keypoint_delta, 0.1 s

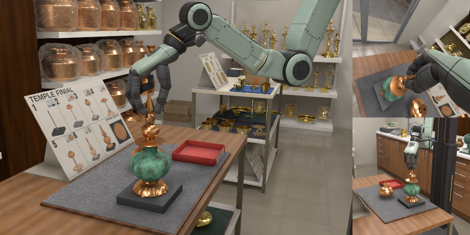R -68 202 851, 0 100 1, -98 0 -20, 18, tips 25 37 148, 31 73 150, 8 76 150, -14 50 69. Camera 476, 0 26 97, 100 -1 0

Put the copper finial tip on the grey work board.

R499499503482500503516500495t491509497i500497499m499495498r500502499
